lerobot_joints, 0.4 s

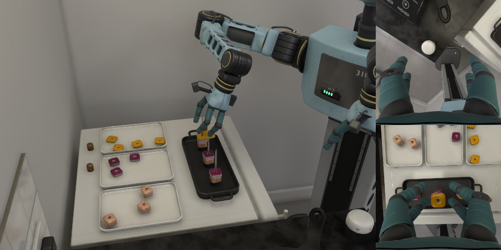R joints 115 70 -106 133 -103 93 7, 426 -284 165, 33 -24 -91, -59 -81 0, 40, tips 19 -28 131, 19 28 131, -19 28 131, -19 -29 131. L joints 118 47 -89 109 -64 104 -25, 399 164 284, 0 0 -100, 0 -100 0, 112, tips 19 66 131, 19 -66 131, -19 -66 131, -19 66 131. Torso joints 682. Base. Camera 1164 384 837, -59 -59 -56, -70 71 -1
{"right_j1.pos": 115.0, "right_j2.pos": 70.2, "right_j3.pos": -106.5, "right_j4.pos": 133.0, "right_j5.pos": -103.2, "right_j6.pos": 92.6, "right_j7.pos": 7.4, "right_grip.pos": 36, "right_thumb_x.pos": 18.6, "right_thumb_y.pos": -28.1, "right_thumb_z.pos": 131.3, "right_index_x.pos": 18.6, "right_index_y.pos": 27.8, "right_index_z.pos": 131.0, "right_middle_x.pos": -18.6, "right_middle_y.pos": 28.2, "right_middle_z.pos": 131.3, "right_ring_x.pos": -18.6, "right_ring_y.pos": -28.5, "right_ring_z.pos": 131.1, "left_j1.pos": 118.4, "left_j2.pos": 47.4, "left_j3.pos": -88.7, "left_j4.pos": 109.3, "left_j5.pos": -64.0, "left_j6.pos": 104.1, "left_j7.pos": -24.7, "left_grip.pos": 100, "left_thumb_x.pos": 18.6, "left_thumb_y.pos": 66.1, "left_thumb_z.pos": 131.0, "left_index_x.pos": 18.6, "left_index_y.pos": -66.1, "left_index_z.pos": 131.1, "left_middle_x.pos": -18.6, "left_middle_y.pos": -66.1, "left_middle_z.pos": 131.1, "left_ring_x.pos": -18.6, "left_ring_y.pos": 66.1, "left_ring_z.pos": 131.0, "t1.pos": 682.1, "forward.pos": 0.0, "left.pos": 0.0, "turn_left.pos": 0.0}

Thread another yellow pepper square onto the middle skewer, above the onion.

{"right_j1.pos": 114.6, "right_j2.pos": 70.1, "right_j3.pos": -106.7, "right_j4.pos": 132.9, "right_j5.pos": -103.7, "right_j6.pos": 92.3, "right_j7.pos": 7.6, "right_grip.pos": 13, "right_thumb_x.pos": 18.6, "right_thumb_y.pos": -14.8, "right_thumb_z.pos": 131.3, "right_index_x.pos": 18.6, "right_index_y.pos": 14.8, "right_index_z.pos": 131.1, "right_middle_x.pos": -18.6, "right_middle_y.pos": 14.7, "right_middle_z.pos": 131.3, "right_ring_x.pos": -18.6, "right_ring_y.pos": -15.5, "right_ring_z.pos": 131.1, "left_j1.pos": 118.4, "left_j2.pos": 47.4, "left_j3.pos": -88.7, "left_j4.pos": 109.3, "left_j5.pos": -64.0, "left_j6.pos": 104.1, "left_j7.pos": -24.7, "left_grip.pos": 100, "left_thumb_x.pos": 18.6, "left_thumb_y.pos": 66.1, "left_thumb_z.pos": 131.0, "left_index_x.pos": 18.6, "left_index_y.pos": -66.1, "left_index_z.pos": 131.1, "left_middle_x.pos": -18.6, "left_middle_y.pos": -66.1, "left_middle_z.pos": 131.1, "left_ring_x.pos": -18.6, "left_ring_y.pos": 66.1, "left_ring_z.pos": 131.0, "t1.pos": 682.1, "forward.pos": 0.1, "left.pos": 0.0, "turn_left.pos": 0.0}
